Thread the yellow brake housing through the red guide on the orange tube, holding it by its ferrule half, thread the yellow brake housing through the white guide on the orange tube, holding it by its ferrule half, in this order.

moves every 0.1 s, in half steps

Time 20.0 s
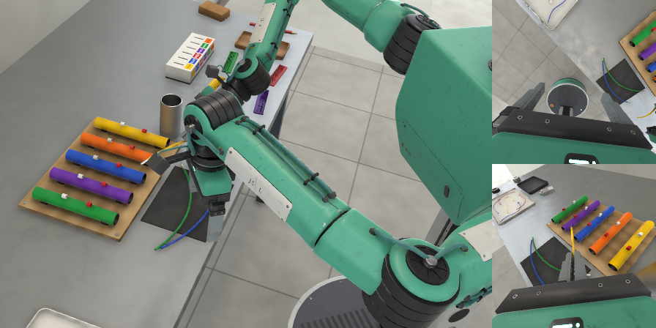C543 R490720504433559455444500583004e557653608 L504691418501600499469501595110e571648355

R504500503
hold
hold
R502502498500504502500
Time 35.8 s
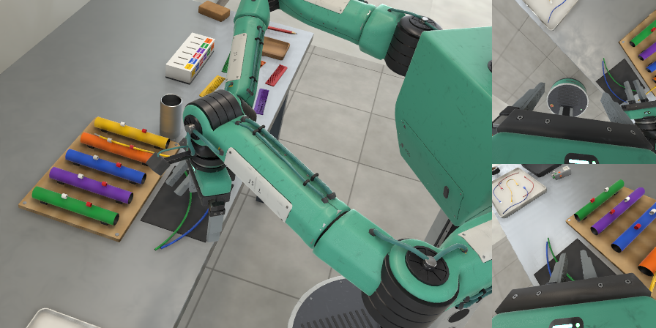C543 R486733472443567452436500577026e532658582 L504691418501600499469501595110e571648355

R532532459500472500500
R524538470500478500500
R518540479500484500500
R513534486500490500500
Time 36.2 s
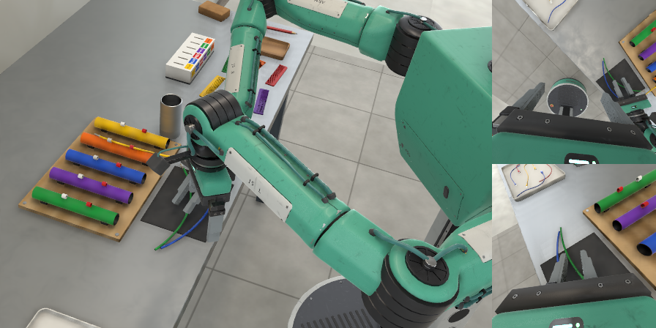C543 R491740466450567445425500567026e529661578 L504691418501600500469501595110e571648355

R507522493
R505510497
hold
hold
hold
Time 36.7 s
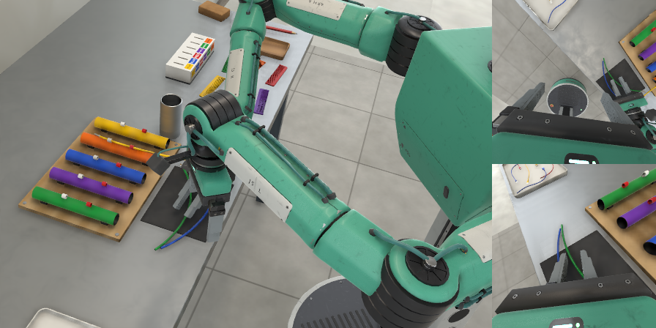C543 R491742466451567444425500566026e529663577 L504691418501600500469501595110e571648355

R502504500
R502508498
R504510499
R504510499
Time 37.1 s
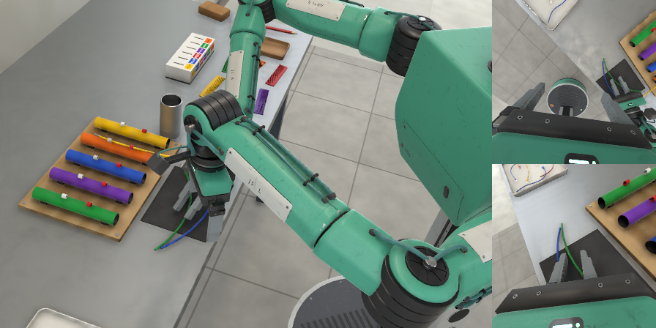C543 R491744466451567444425500566026e529664577 L504691418501600500469501595110e571648355

R504510501
R504510499
R502512498
R502512500
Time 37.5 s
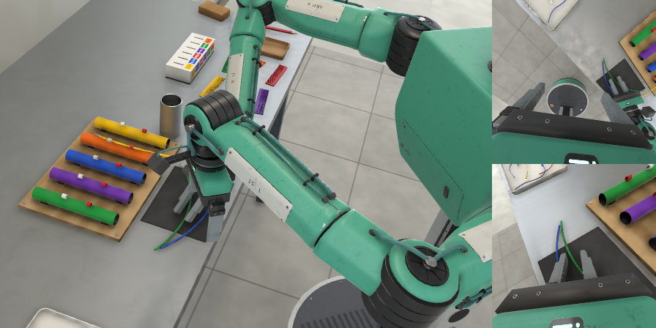C543 R491746465451567444425500566026e529666577 L504691418501600500469501595110e571648355

R502512500
R502512500
R502512498
R502500500
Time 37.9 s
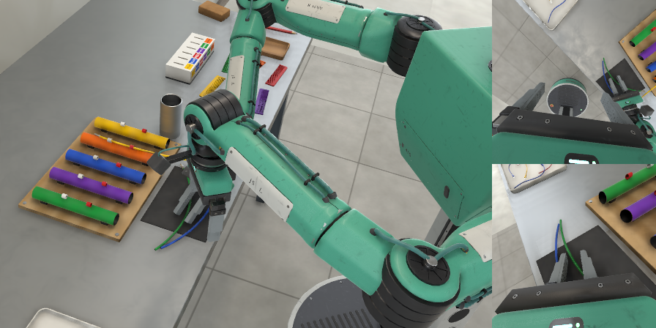C543 R492747466450567444425499566026e529667577 L504691418500600499469501595110e571648355

hold
hold
hold
R502500498
hold
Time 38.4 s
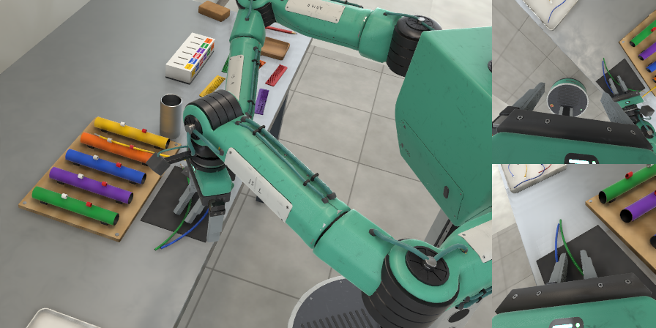C543 R492747466451567444425500566026e529667577 L504691418501600500469501595110e571648355

hold
R500500502
R499498504
R492498511
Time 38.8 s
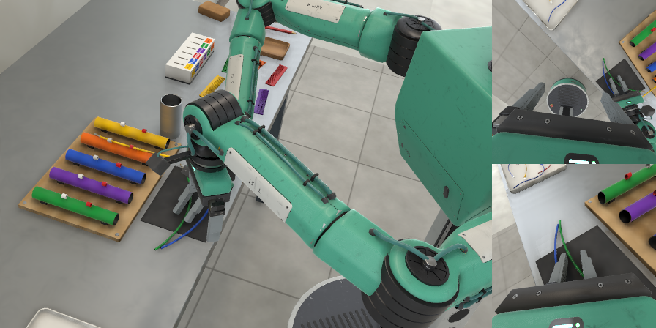C543 R491746466451567444425500566026e529666577 L504691418501600500469501595110e571648355

R484500519
R477502526
R474502528
R474502528500500500500
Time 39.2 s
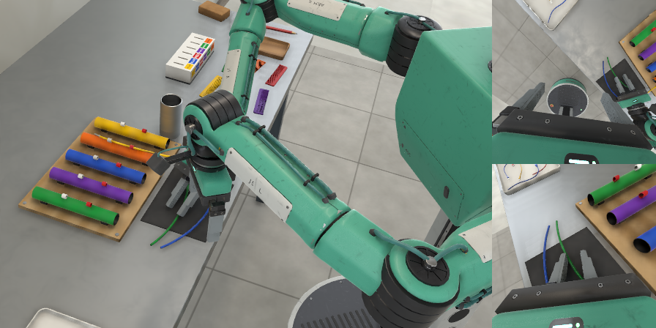C543 R486746471451567444425500566026e530665579 L504691418501600500469501595110e571648355

R479500524
R486494518
R499482506
R509456498
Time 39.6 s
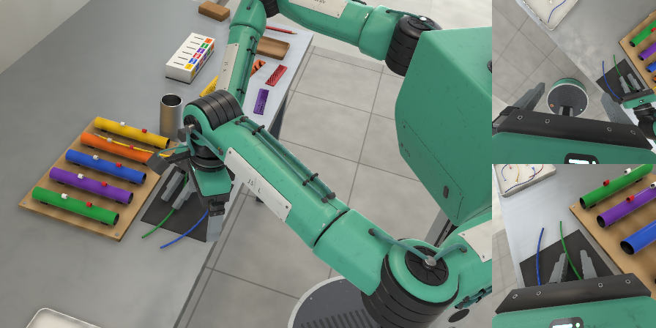C543 R484744474451567444425500566026e532662582 L504691418501600499469501595110e571648355

R513430494
R515410495
R517402495
R517410495
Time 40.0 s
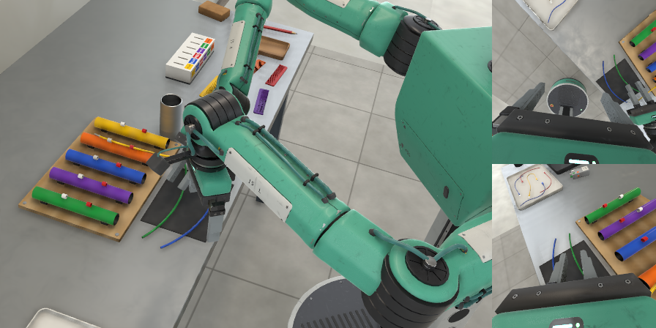C543 R487725473451567444425500566026e533650584 L504691418501600500469501595110e571648355

R515424495
R511456496
R507482497
hold
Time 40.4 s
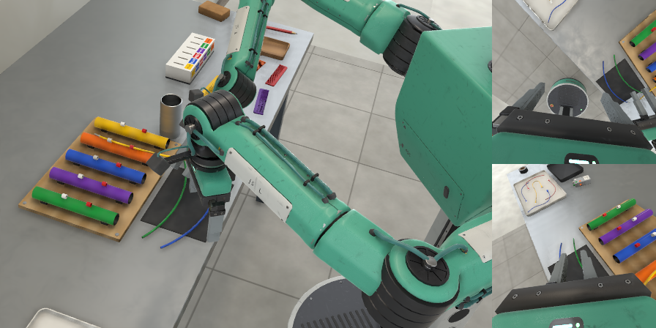C543 R489717472451567444425501566026e535643585 L504691418501600500469501595110e571648355

hold
hold
hold
hold
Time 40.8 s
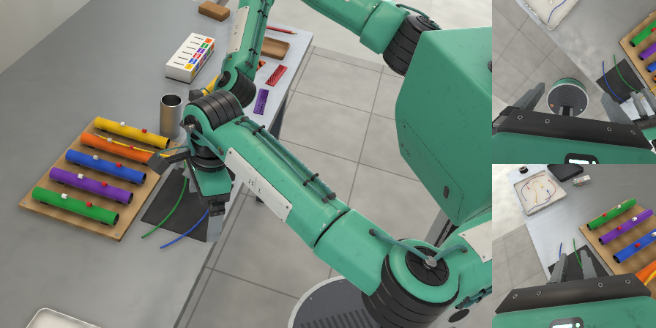C543 R489717472451567444425501566026e535643585 L504691418501600500469501595110e571648355

hold
hold
hold
hold
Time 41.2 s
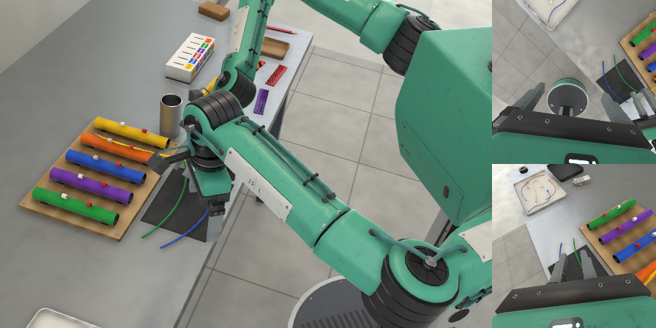C543 R489717472451567444425501566026e535643585 L504691418501600500469501595110e571648355

done
